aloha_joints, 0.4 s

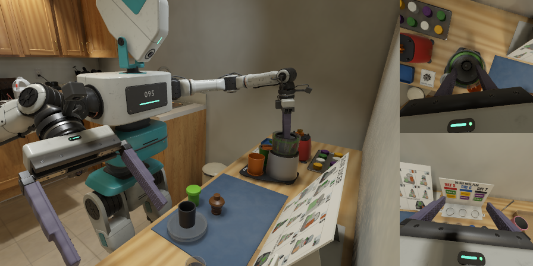R joints 2 78 18 127 -122 70 40, 518 -422 303, 82 -7 -57, -9 -100 0, 128. L joints 94 53 -82 71 -96 96 37, 567 413 208, 11 4 -99, 34 -94 0, 59. Torso joints 388. Base. Camera 750 -573 531, -52 79 -33, 83 55 1
[1.639, 0.922, -1.427, 1.243, -1.670, 1.676, 0.654, 0.46, 0.037, 1.367, 0.317, 2.209, -2.132, 1.215, 0.691, 1.00, 0.388, 0.000, 0.000, 0.000]

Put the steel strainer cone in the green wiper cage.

[1.639, 0.923, -1.426, 1.243, -1.670, 1.676, 0.655, 0.38, 0.037, 1.367, 0.317, 2.209, -2.132, 1.215, 0.691, 1.00, 0.388, 0.000, 0.000, 0.000]
